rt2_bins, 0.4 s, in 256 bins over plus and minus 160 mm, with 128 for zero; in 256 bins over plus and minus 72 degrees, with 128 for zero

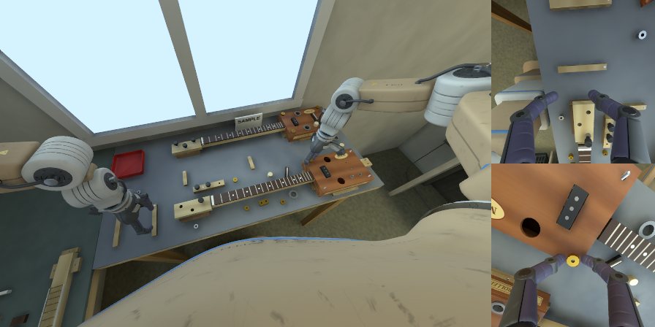R 392 -384 66, -1 0 -100, -47 88 0, 24, tips 0 -20 146, 0 20 146. L 296 250 102, 0 0 -100, 100 0 0, 47, tips 0 32 146, 0 -32 146. Base. Head -14 57. Camera 84 -18 647, 52 -13 -84, -25 -97 0

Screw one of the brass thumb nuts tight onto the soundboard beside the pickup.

0 128 128 128 128 128 218 206 128 128 128 128 128 128 128 128 128 128 128 128 159 128 128 128 128 128 128 128 128 128 128 128
